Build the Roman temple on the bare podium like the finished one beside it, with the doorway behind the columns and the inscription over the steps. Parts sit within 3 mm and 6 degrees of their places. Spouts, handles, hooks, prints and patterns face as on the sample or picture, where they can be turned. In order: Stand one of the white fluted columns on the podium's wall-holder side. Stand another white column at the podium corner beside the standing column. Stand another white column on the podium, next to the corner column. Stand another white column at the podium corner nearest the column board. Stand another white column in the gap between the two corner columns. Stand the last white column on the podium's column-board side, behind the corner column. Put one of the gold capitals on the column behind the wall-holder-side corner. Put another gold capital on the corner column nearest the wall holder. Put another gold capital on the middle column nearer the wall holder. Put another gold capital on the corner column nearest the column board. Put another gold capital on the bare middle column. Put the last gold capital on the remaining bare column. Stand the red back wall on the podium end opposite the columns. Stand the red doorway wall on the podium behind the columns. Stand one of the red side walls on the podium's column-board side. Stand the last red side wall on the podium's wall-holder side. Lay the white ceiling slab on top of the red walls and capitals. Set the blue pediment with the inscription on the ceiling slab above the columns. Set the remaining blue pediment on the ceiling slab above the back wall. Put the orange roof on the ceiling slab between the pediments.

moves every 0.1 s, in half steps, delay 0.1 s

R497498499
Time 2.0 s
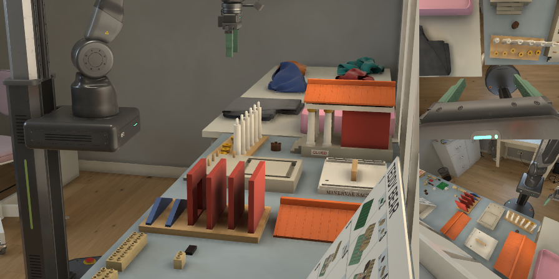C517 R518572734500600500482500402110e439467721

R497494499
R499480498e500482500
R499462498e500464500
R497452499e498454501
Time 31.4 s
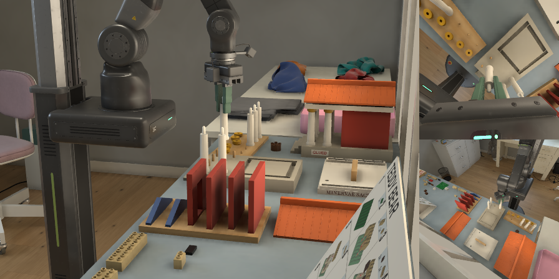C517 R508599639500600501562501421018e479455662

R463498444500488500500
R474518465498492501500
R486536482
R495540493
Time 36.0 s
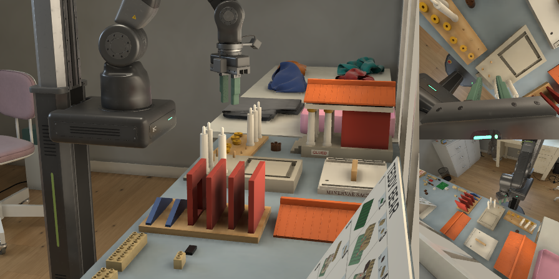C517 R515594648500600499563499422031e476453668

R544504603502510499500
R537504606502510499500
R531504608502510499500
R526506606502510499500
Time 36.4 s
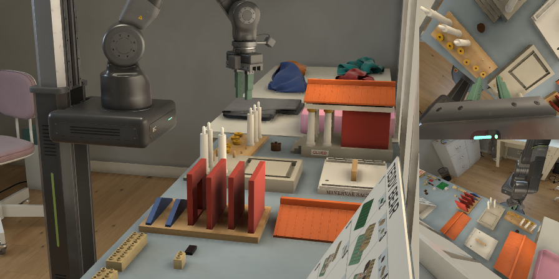C517 R525595670500600499557499418031e481455678

R520506602502510499500
R513508592502508499500
R507524567500506500500
R505538541
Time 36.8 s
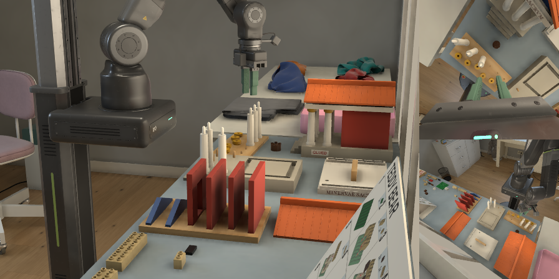C517 R530596691500600499551499414031e483458689

R502540519503502501500
R500532504
R498516496
hold
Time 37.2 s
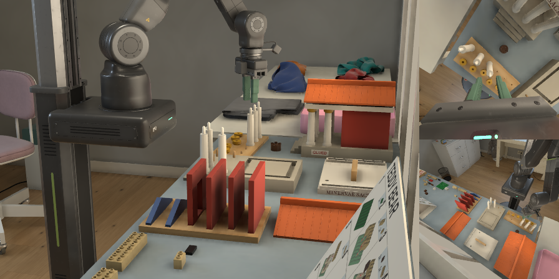C517 R531604697499600499550500413031e489462695

hold
R497500499
hold
R499508498
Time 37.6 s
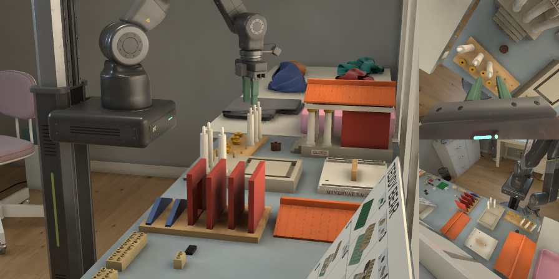C517 R530605697500600500550500413031e490463695

R498520496
R498534496
R499544498501500497500
R499546498
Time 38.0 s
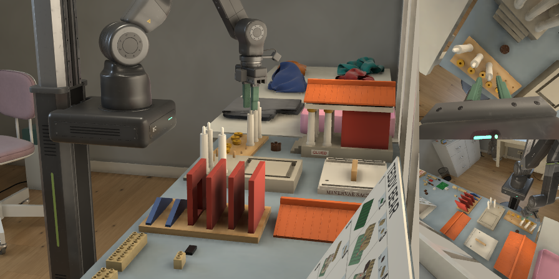C517 R531610697500600500550500413031e494465697

R497542499
R500532500500500500500
R500520500
R497510499
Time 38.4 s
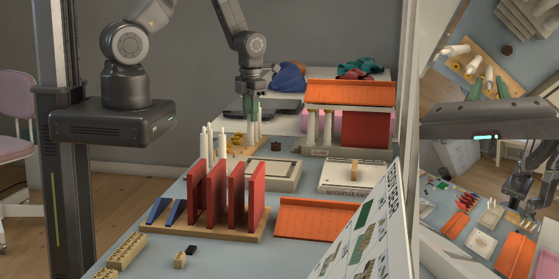C517 R531618697500600500550500413031e501471701

hold
hold
R499498498500500500469
hold
hold
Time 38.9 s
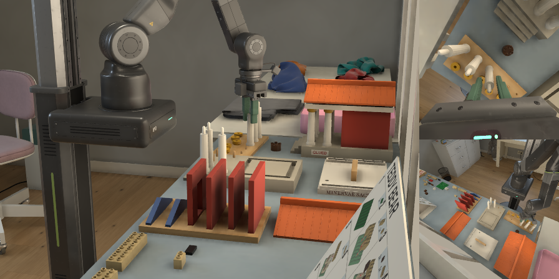C517 R531619697500600500550500413031e502473701

hold
hold
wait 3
R497486499
R497472499
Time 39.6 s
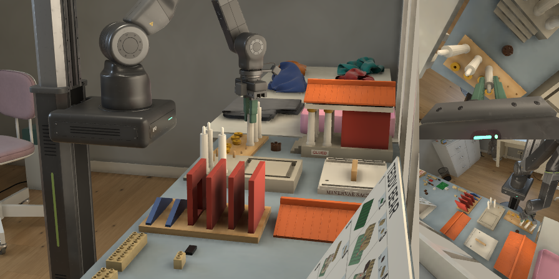C517 R531619697500600500550500413018e502473701

R494454492
R489442481
R477446457
R466458436
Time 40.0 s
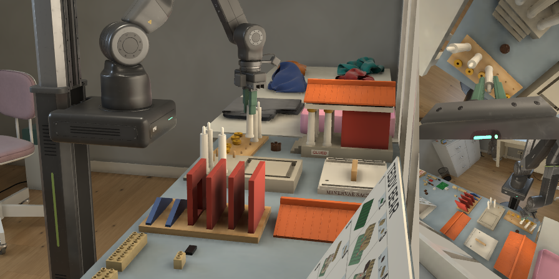C517 R530611695500600500550500413018e495466697

R457468420
R453474411
R452478408500502500500
R452480409
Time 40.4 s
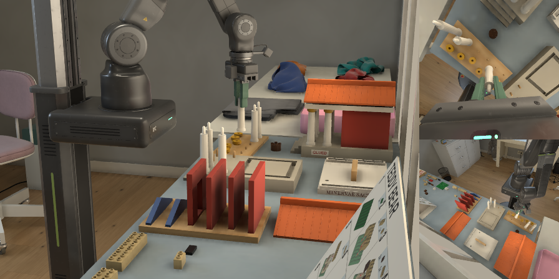C517 R522603679500600500550500413018e487459685

R452478409
R452478409
R456484417
R460494428498502501500
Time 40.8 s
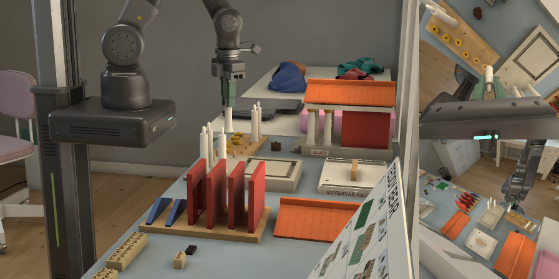C517 R511599660500600501549501413018e479454674

R471514447
R483532466
R492536482
R497530493
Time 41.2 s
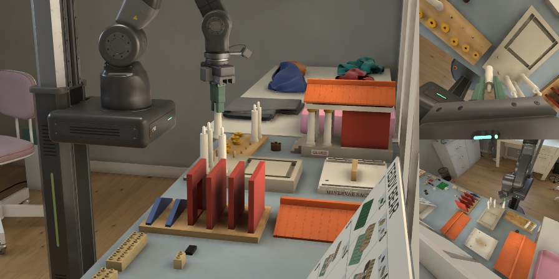C517 R505601648500600501548500412018e481455667

R497516499
hold
hold
hold
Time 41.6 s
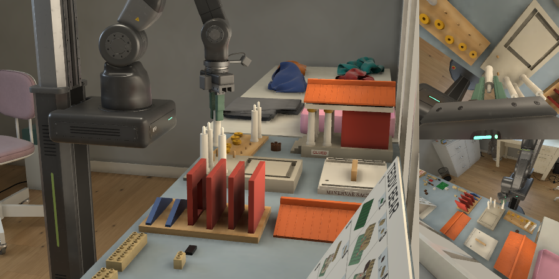C517 R505605647500600500548500412018e486458666

R500500500
R501504502
R501508502
R500510500
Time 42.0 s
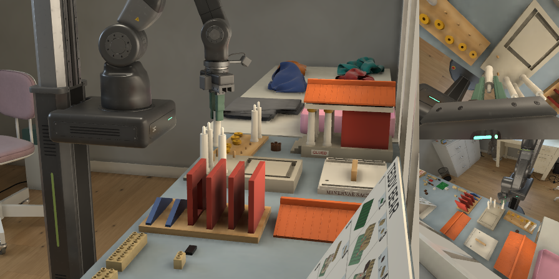C517 R505606647500600500548500412018e487458666

R498512501
R498512501
R500510500
R500510500
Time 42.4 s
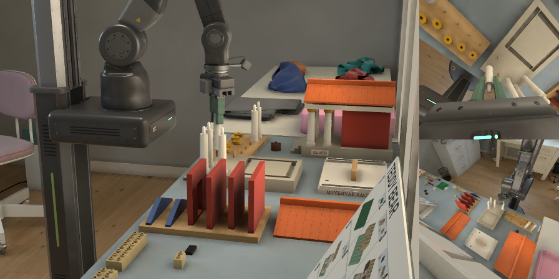C517 R505608648500600500548500412018e490460665

R498510501
R498512501
R500512500
R500512500
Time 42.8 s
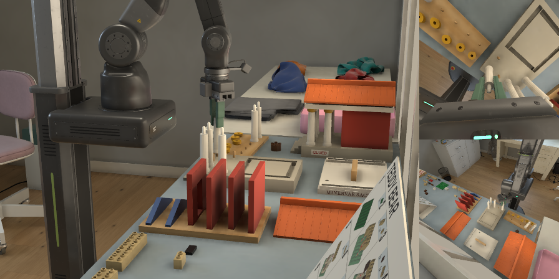C517 R505611648500600500548500412018e494462665

R500510500
R498510501
R498506501
hold
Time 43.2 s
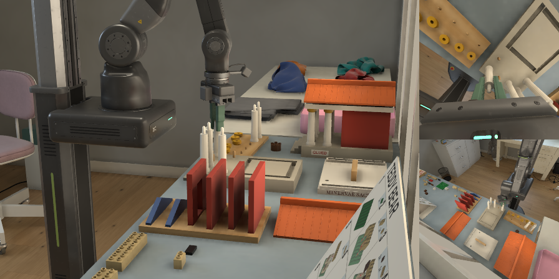C517 R505613648500600500548500412018e497464665

hold
hold
R500500500499500498513
hold
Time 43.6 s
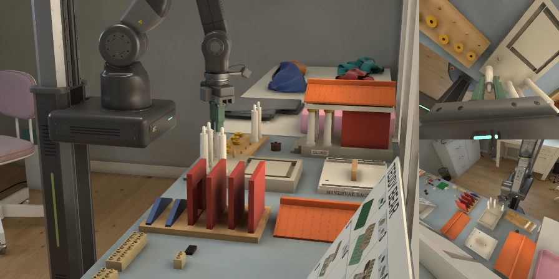C517 R505613648500600500548500412018e497464665

R500500500500500500500
hold
hold
hold
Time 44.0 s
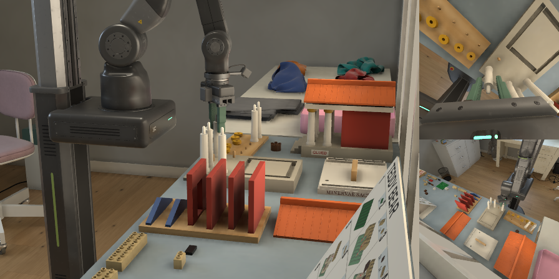C517 R505613648500600500548500412031e498464665

hold
hold
hold
hold
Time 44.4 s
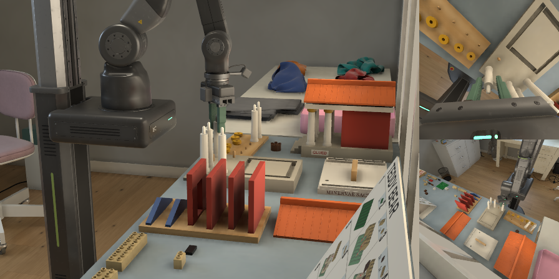C517 R505613648500600500548500412031e498464665

hold
hold
R498486501
R498468501
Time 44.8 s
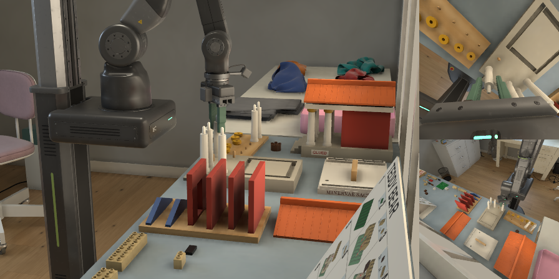C517 R505613648500600500548500412031e497464665

R496442500
R499426503
R506424513
R512436528
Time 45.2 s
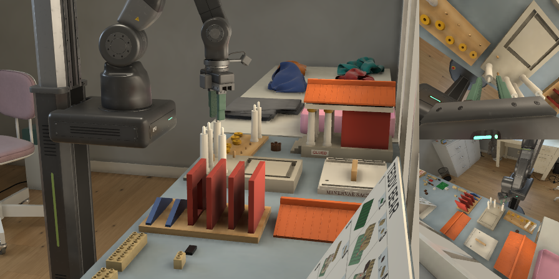C517 R505602648500600500548500412031e482456666

R525462553
R537486576
R545500594500498500500
R547504600
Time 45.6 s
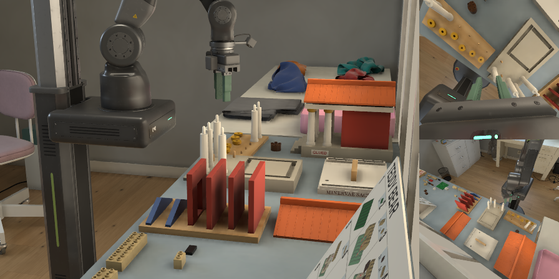C517 R510593658500600500548500412031e472452673

R548506601
R550506602
R549506603
R548506601502498499500
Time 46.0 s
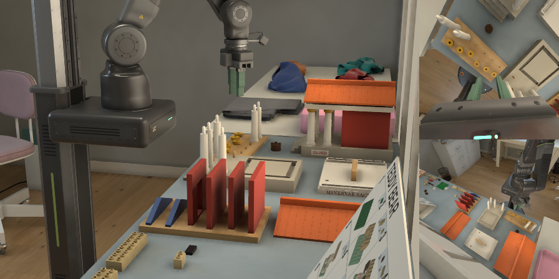C517 R520594680500600499549499413031e476454683

R549506599
R547510593
R536526574
R524538551
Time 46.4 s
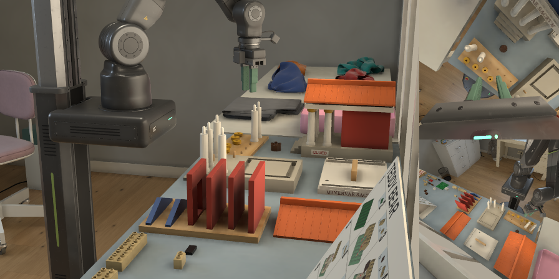C517 R531596701500600499550499413031e482459694

R512540528
R504532509
R500518500
hold
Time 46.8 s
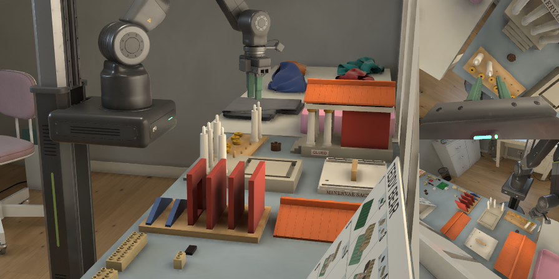C517 R534604708500600499550499413031e490464701

hold
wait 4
R498498496
hold
hold
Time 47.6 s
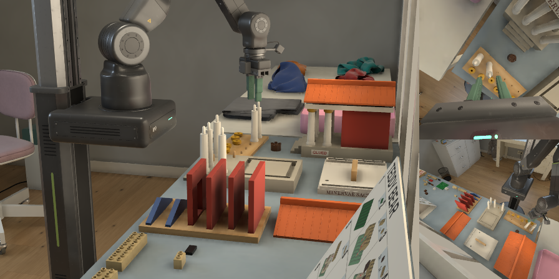C517 R534605708501600500550500413031e490465701

hold
R497508499
R499520498501500502500
R499534498
R499544498
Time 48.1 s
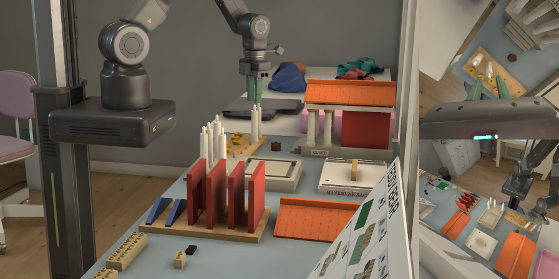C517 R534607708500600500550500413031e492466702

R497546499
R497542499
R499532498
R499522498
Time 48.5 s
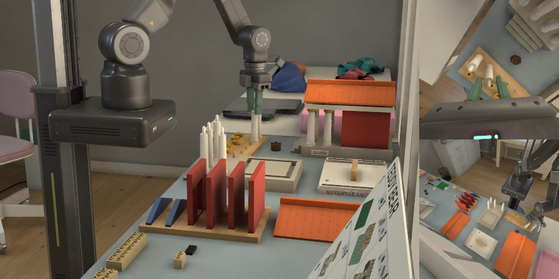C517 R534616708500600500550500413031e499472706

hold
hold
hold
R497500499500500500469
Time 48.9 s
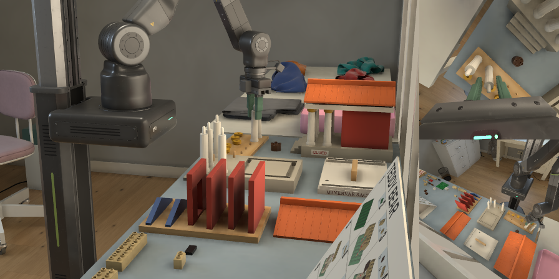C517 R535619708500600500550500413031e501474707

hold
hold
hold
hold
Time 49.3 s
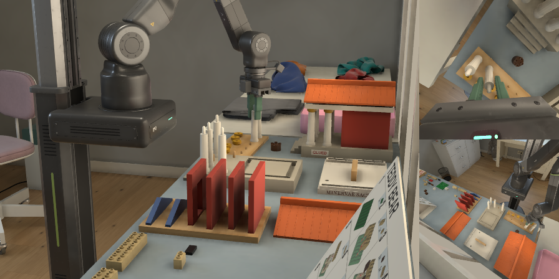C517 R534619708499600500550500413019e501474707

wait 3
R499484498
R498466496
R496448495
R496440491
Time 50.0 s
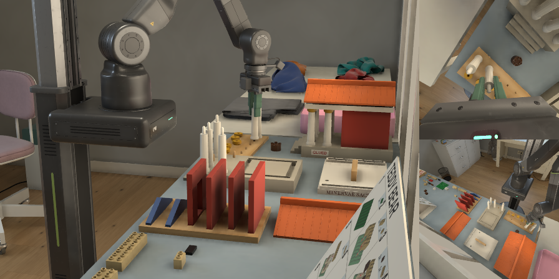C517 R535616708500600500550500413018e499472706

R492444471500498500500
R484454448500496500500
R477456425500494500500
R469454409500494500500
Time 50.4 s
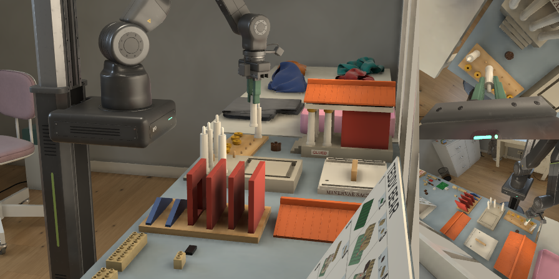C517 R533605702500600500551500414018e491464698

R464452402500494500500
R463452403499494498500
R461452404497494499500
R459452404498494501500
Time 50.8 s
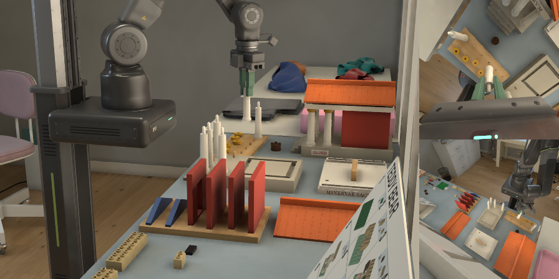C517 R526595682500600501555501416018e480456684

R457452405498494501500
R453454405498494501500
R449456407498494501500
R447460407498494501500
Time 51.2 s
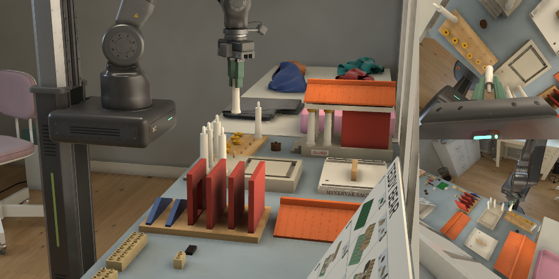C517 R517585662500600501559500419018e465450673

R448470409498494501500
R448486415
R458508433498496501500
R471530454
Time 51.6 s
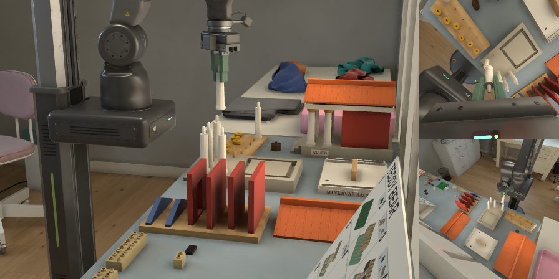C517 R506578643500600501562501421018e453448668

R487562475
R496586491
R499592498
R500584500
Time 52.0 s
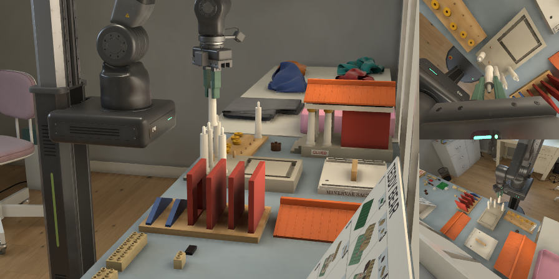C517 R502590637500600500563500422018e466451663

R500562500
R498538501
R498518501
hold
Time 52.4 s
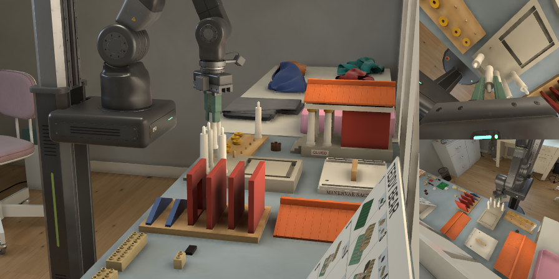C517 R502604637500600500563500422018e484458658

hold
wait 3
R499498503
hold
hold
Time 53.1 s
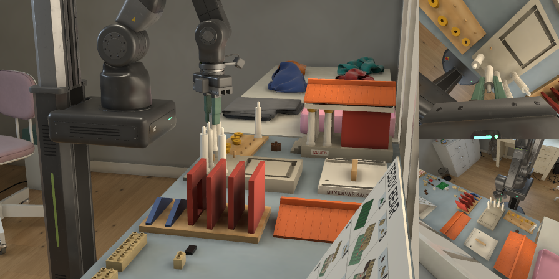C517 R502605637500600500563500422018e485458658

hold
R498502501
R498508501
R499510503
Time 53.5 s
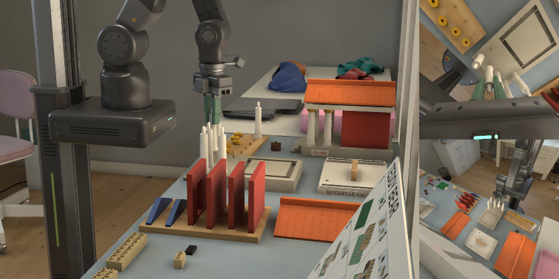C517 R502606637500600500563500422018e485458658

R501510502
R500510500
R498512501
R498512501
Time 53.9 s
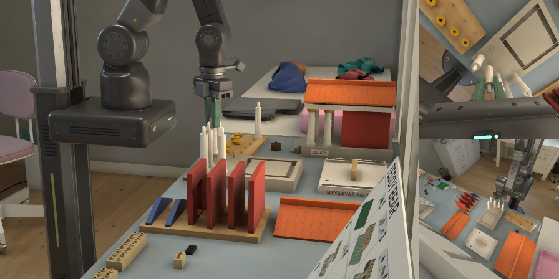C517 R502608637500600500563500422018e489460658

R498510501
R498510501502500499500
R498512501
R498512501
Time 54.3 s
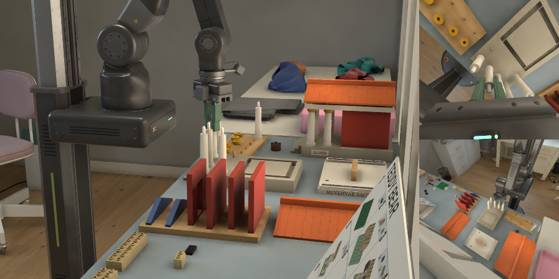C517 R502611637500600500563500422018e492462657

R498510501
R498510501
R500510500
hold
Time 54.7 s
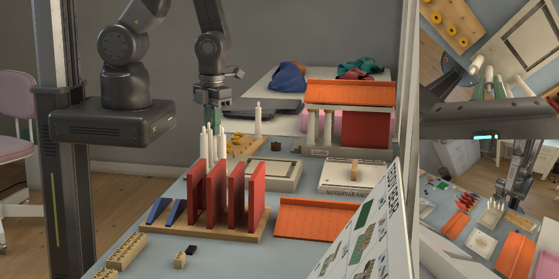C517 R502613637500600500563500422018e495464655

hold
R499502503499500498513
hold
hold
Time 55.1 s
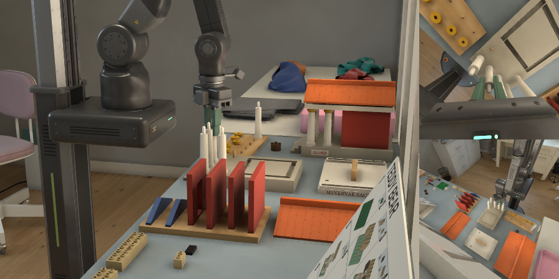C517 R502613637500600500562500422018e496464655

hold
R500500500
hold
hold
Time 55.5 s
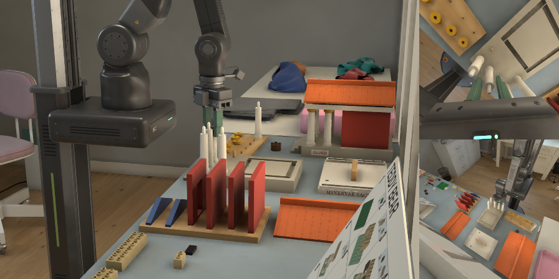C517 R502614637501600500563500422031e496464655

R498486501
R498468501
R498444501
R498426501
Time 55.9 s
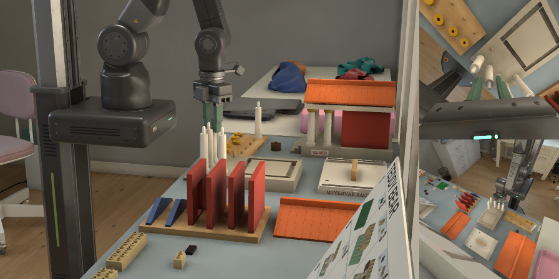C517 R502609637501600500563500422031e492462656

R499424503
R502436506
R513458520
R524480540
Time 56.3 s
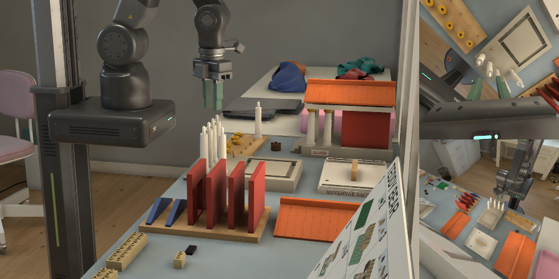C517 R502594638501600500562500422031e473453662

R538496564
R548502582500502500500
R551504593
R551504598502502499500
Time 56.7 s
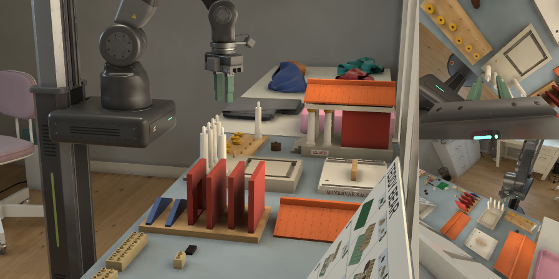C517 R511593652501600500562499421031e472452669

R550504601503502501500
R550504601
R548504601502504499500
R544504603
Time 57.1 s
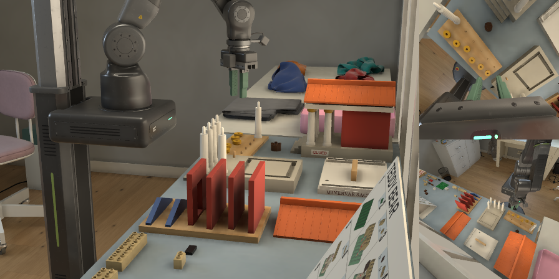C517 R522594674500600500561500421031e477454679

R540504604
R540504604500502500500
R539504605
R536504604502502499500
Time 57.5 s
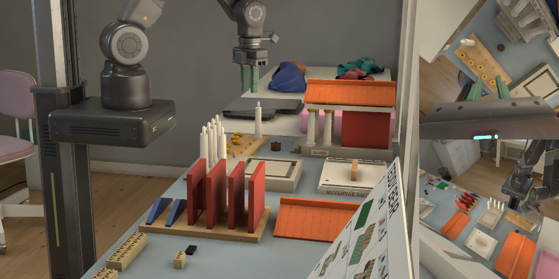C517 R531595696500600499559499419031e481457690

R531504598502504499500
R526508587
R518522562
R509536537
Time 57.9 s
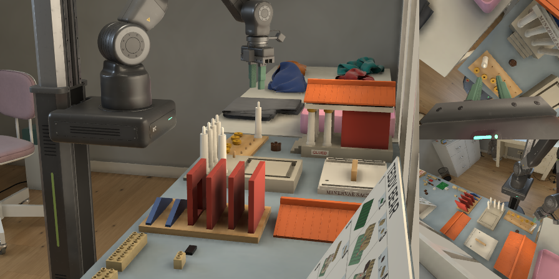C517 R537597716500600499558499418031e485462701

R504538515
R502530504
R499518498
hold
